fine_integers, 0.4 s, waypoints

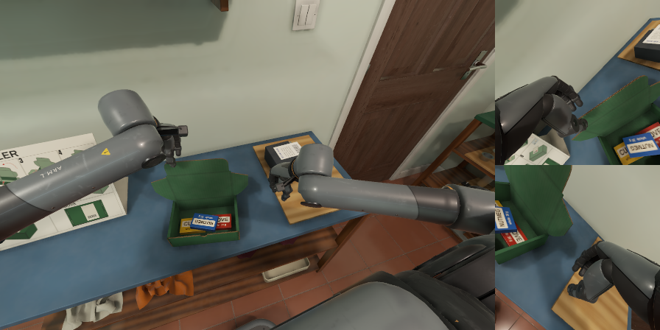R 439 -266 915, -13 -2 -99, 99 6 -13, 26, tips 17 25 123, 25 68 125, 6 68 124, -13 40 67. L 579 12 1045, -4 2 -100, -96 27 4, 26, tips 17 -25 124, 25 -68 125, 6 -68 125, -15 -69 121. Base. Camera 124 -30 1448, 63 -25 -73, -37 -93 0
43863,-26626,91480,-20919,-22257,1564,2637,1694,2530,12306,2545,6819,12459,560,6814,12448,-1308,4010,6709,57861,1212,104528,18823,-24903,-613,2624,1706,-2537,12351,2543,-6793,12452,560,-6829,12459,-1451,-6854,12111,0,0,0

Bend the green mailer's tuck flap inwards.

43875,-26526,91483,-20901,-22297,1586,2652,1704,2510,12307,2556,6752,12420,560,6825,12445,-1310,4011,6722,57251,-384,102512,18633,-25047,-585,2686,1691,-2510,12355,2529,-6788,12483,560,-6855,12458,-1495,-6846,12115,50,0,-1
